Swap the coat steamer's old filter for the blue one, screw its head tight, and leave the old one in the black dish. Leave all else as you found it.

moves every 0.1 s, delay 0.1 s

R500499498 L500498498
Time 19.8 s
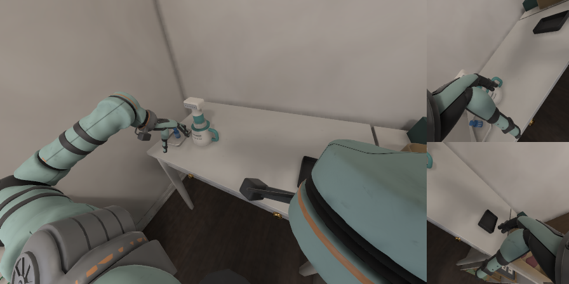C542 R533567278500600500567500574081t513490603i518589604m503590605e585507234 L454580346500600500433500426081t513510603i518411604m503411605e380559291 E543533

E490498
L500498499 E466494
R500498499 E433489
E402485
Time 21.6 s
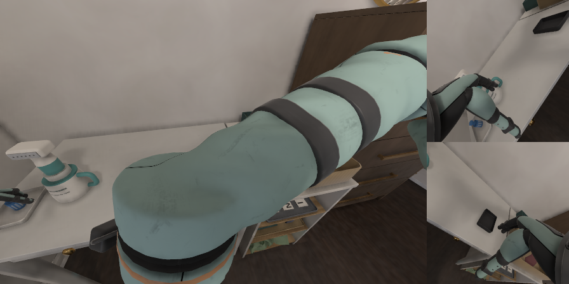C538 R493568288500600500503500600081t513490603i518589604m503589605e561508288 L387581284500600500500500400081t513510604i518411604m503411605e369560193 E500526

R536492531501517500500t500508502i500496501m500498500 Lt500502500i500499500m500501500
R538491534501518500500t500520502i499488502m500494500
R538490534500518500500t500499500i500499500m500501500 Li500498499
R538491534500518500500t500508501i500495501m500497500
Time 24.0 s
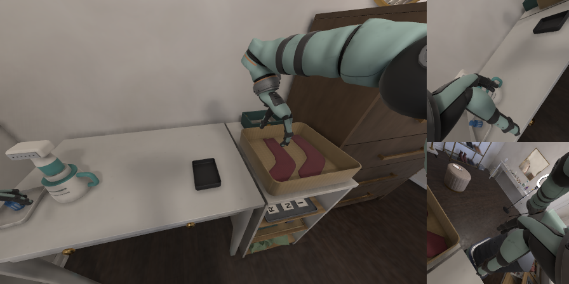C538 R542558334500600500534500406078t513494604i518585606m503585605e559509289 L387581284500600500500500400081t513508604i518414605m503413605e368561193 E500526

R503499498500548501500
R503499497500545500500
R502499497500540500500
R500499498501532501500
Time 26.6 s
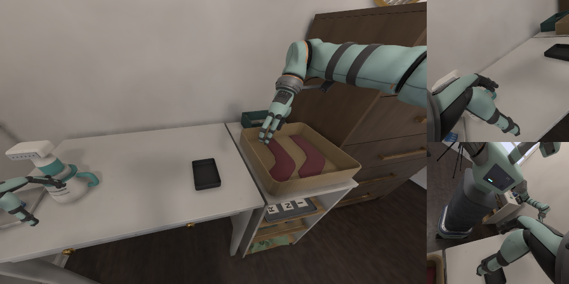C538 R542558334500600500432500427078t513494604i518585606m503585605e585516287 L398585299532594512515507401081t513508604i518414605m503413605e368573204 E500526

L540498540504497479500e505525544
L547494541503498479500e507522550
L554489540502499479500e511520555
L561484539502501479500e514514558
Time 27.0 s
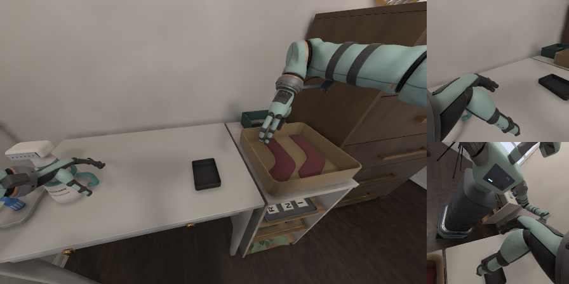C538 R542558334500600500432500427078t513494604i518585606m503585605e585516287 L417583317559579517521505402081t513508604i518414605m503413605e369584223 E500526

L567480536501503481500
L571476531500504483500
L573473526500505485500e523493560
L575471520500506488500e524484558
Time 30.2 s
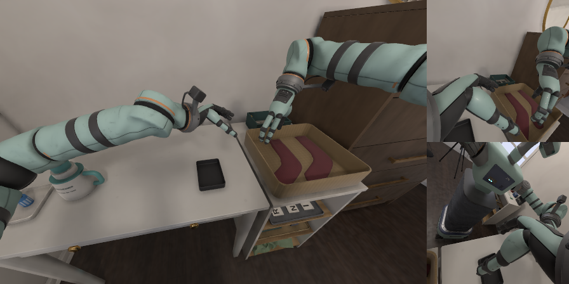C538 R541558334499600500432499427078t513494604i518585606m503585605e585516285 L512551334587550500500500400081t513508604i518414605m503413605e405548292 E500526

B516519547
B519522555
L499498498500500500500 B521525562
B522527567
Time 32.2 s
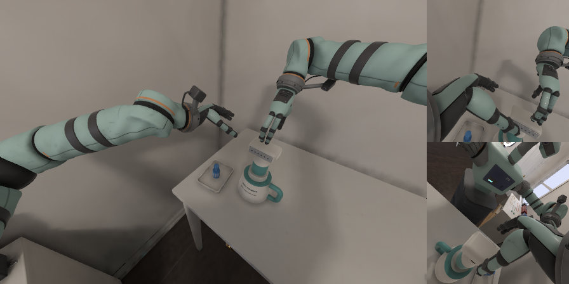C539 R542558333500600499432499427078t513494604i518585606m503585605e585516285 L512551334587549500500500400081t513508604i518414605m503413605e405548290 E500526

hold
hold
hold
hold
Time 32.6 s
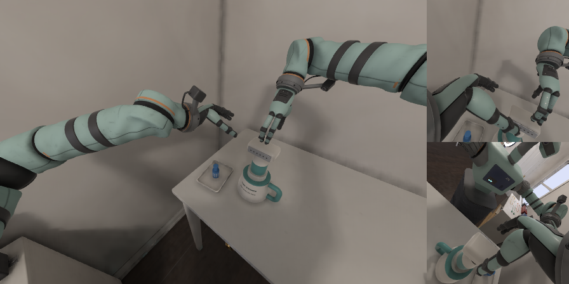C538 R542558333500600500432499427078t513494604i518585606m503585605e584516286 L512551334587550500500500400081t513508604i518414605m503413605e404548291 E500526

hold
hold
R495508499 L503509498
R491516500501499500500 L506522499
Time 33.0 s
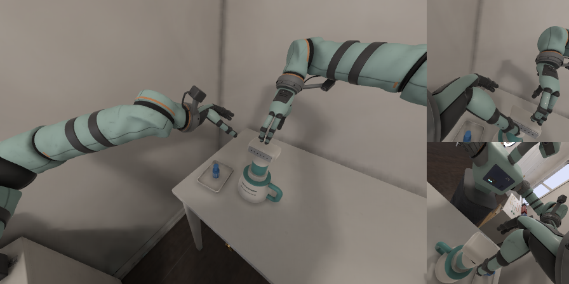C538 R541558333500600500432499427078t513494604i518585606m503585605e584516286 L512551334587550500500500400081t513508604i518414605m503413605e404548291 E500526

R493512500 L509533500
L511539500
L511541499
L511541499
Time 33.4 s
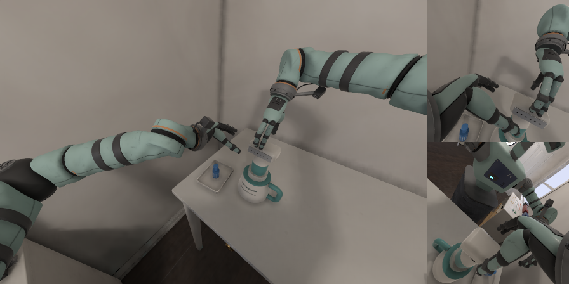C539 R539563334500600500433500426078t513494604i518585606m503585605e584518287 L516567334587550500500500400081t513508604i518414605m503413605e407558292 E500526

L512541499
L511540500e511529498
L509534500e509523497
L507525499
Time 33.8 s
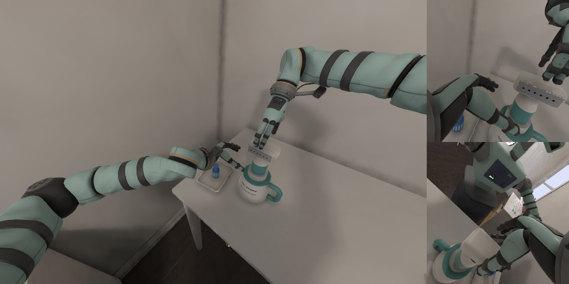C539 R539562334500600500432500426078t513494604i518585606m503585605e584518287 L521586335587550500500500400081t513508604i518414605m503413605e412573291 E500526

L503512498
L501503498
hold
hold
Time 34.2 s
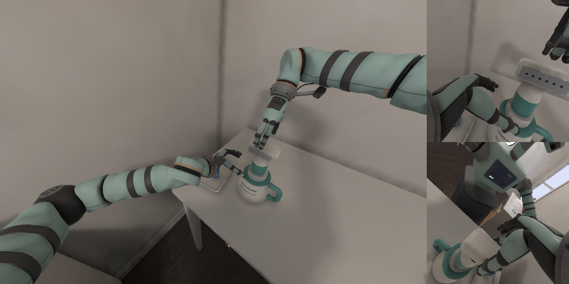C539 R539563334500600500432500426078t513494604i518585606m503585605e584518288 L523591335587550500500500400081t513508604i518414605m503413605e414578290 E500526

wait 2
R500498497 L499498500
L499497500
R499498497
hold
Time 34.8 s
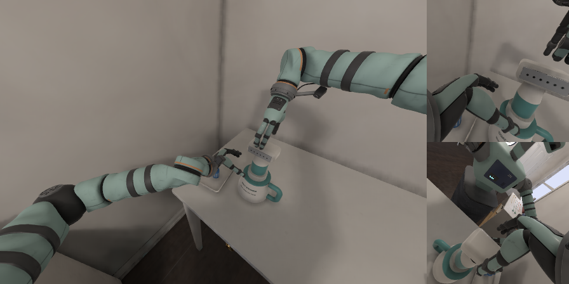C539 R539562333500600500432500426078t513494604i518585606m503585605e584518287 L523591335587550500500500400081t513508604i518414605m503413605e414578290 E500526

hold
hold
R500505500t500501500i500498500m500499501 L510505499t500498501i500502501m500502500
R500512500t500510502i500496501m500496501 L521512498
R500517500t500502500i500500499m500497500 L528515499
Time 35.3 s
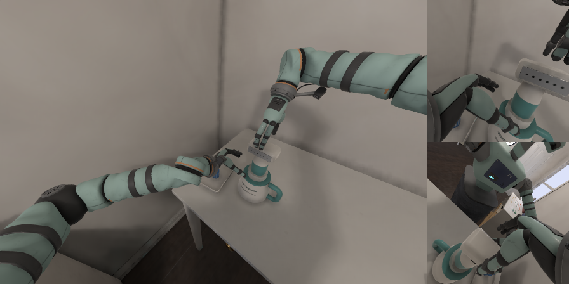C538 R539563334500600500433500426078t513495604i518584606m503585605e584518288 L524592335587550500500500400081t513508604i518414605m503413605e416579291 E500526

R500518500t500505501i500498500m500498500 L529516499t500499500i500501500
R500514499t500516500i500490501m500495500 L524513498
R500509498t500500499i500499500m500499500 L517509498e518504501
R499504498t500494499i500502499m500501500 L509504498e510500502
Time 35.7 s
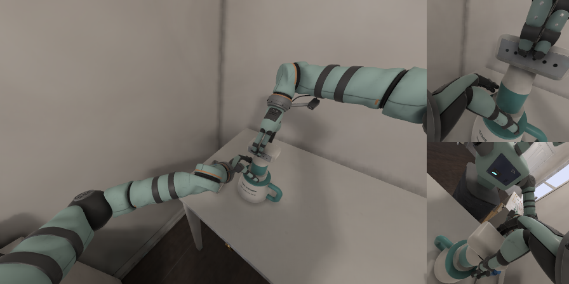C539 R539571334500600500433500426066t513503606i517580606m503581605e585522289 L536599335587550500500500400078t513506604i518416606m504415605e427586291 E500526

Ri500505499 Le503500501
hold
Ri500501500
Rt500501500i500497500m500497500 Lt500498500i500503500m500502500
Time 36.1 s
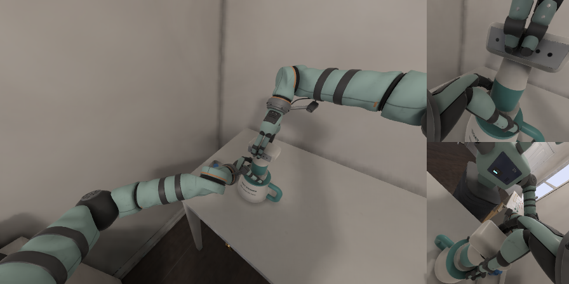C539 R539573334500600500432500426073t512497605i518583605m503582605e585522289 L539600335587550500500500400078t513505605i518416605m504415605e429586291 E500526

Rt500507500i500491500m500492500 Lt500492500i500508500m500508500
Rt500511500i500489500m500488500 Lt500488500i500511500m500512500
Ri500489500m500488500 Lt500489500i500511500m500512500
Rt500509500i500502500m500501500 Lt500489500i500498500m500504500
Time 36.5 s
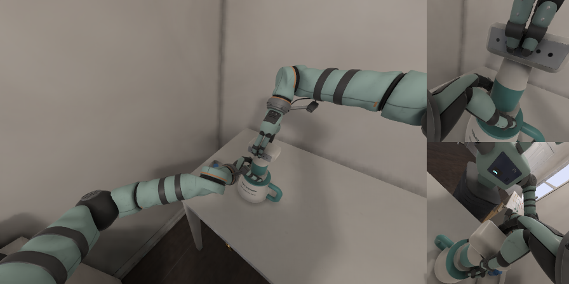C539 R539572334500600500433500426058t513505605i518575605m504575606e585522289 L539600335587550500500500400063t513498605i518423605m504423606e429586291 E500526

Rt500505500 Lt500485500i499510500m500504499
Rt501514499i500489500m500494499 Lt502467496i499522499m500510499
Rt502528494i500473497m500484497 Lt504454488i499532495m500516497
R500499499500499499500t504540487i499464493m500478496 Lt504454488i500531496
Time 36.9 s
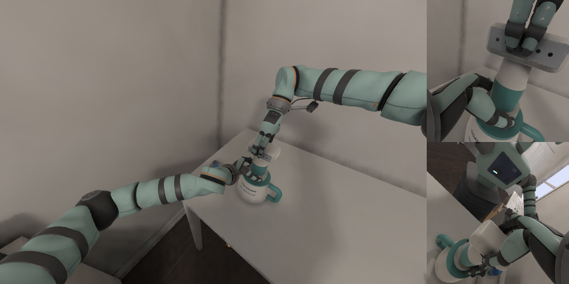C539 R539572334500600500433500426054t513510605i518576606m504576605e585522289 L539600335587550500500500400060t512496605i517424605m503424605e429586291 E500526

R500499499500493499500i499467493m500481496 Lt504453486i500532494m500517497
R501499499500484500500t504543485i499467492m500480496
R501499499500473500500
R502499498500464500500t499543484
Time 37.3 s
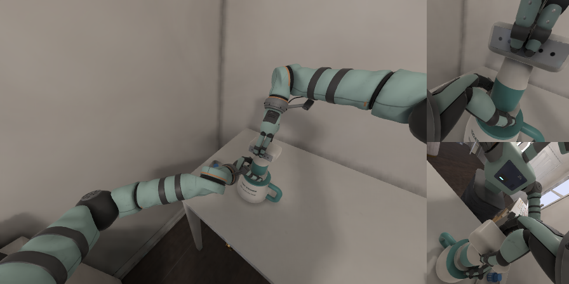C538 R539572334500600500446500416051t517509605i516573605m502572605e582522291 L539600335587550500500500400059t514496605i518424605m503424605e430586292 E500526

R502500498501456499500m502483497 L500499500500501500500
R502500498501451499500
R502499499500450499500t497544485
R502499500500450499500
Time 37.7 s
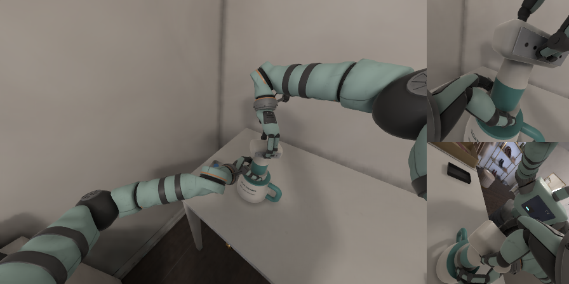C538 R540572334500600500511500401051t514509605i516572605m502572605e568519293 L539600335587550500500500400059t514496605i518424605m503424605e430586292 E500526

R502499499500449500500
R502499499500449500500
R502498500501450499500
R502498501500450499500
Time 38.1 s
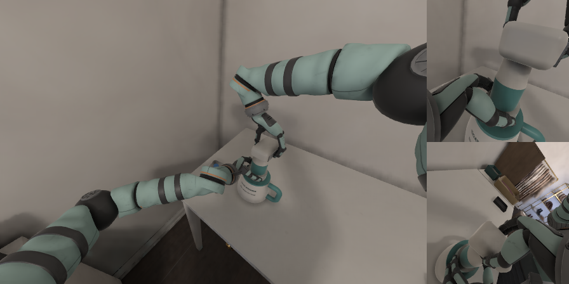C539 R541572334500600500577500436052t511509605i517572605m503573605e560512290 L539600335587550500500500400059t513496605i518425605m503424605e430586292 E500526

R501498501500450500500
R500498500500451500500
R500498500500452500500
R500498501500452500500
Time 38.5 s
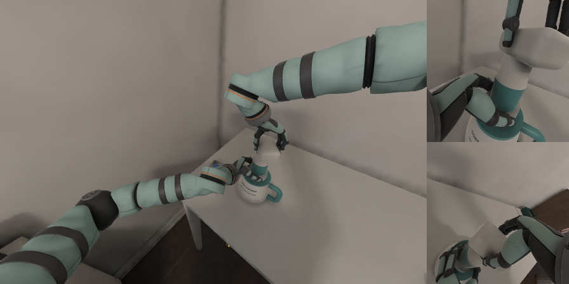C539 R541572335500600500600500508052t511509605i517572605m503573605e566504284 L539601335587550500500500400059t513496605i518425605m503424605e430586291 E500526

R499497500500451500500
R498497500500451500500
R498498499500451500500
R498498499500451500500
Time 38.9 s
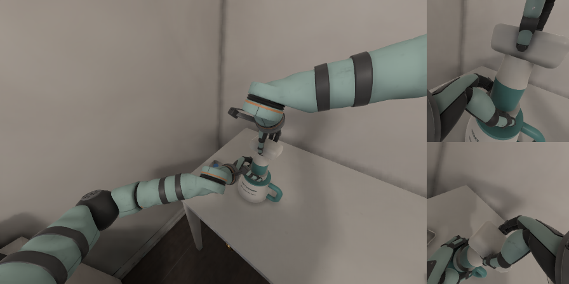C539 R540572336500600500566500575052t511509605i517572605m503573605e580501278 L539600335587550500500500400059t513496605i518425605m503424605e430586291 E500526

R499498498500452500500t505544485m501481496 L499498498
R499498498500452500500
R499498499500455501500
R500498499500461501500
